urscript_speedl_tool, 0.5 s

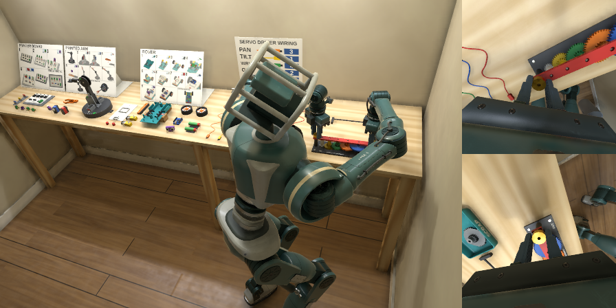R 463 990 1120, 0 100 0, -56 0 -83, 26. L 247 992 1206, 0 100 1, 48 1 -88, 26. Base. Camera 1067, -9 66 75, 99 14 0

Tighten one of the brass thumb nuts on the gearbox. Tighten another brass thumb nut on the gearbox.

speedl(in_tool([-0.001, 0.000, -0.020, 0.00, -0.01, 0.02]), a=5) # right
rq_move(92) # right
speedl(in_tool([-0.001, 0.000, -0.021, 0.00, 0.00, -0.01]), a=5) # left
rq_move(92) # left
set_base([0.000, 0.000, 0.000])
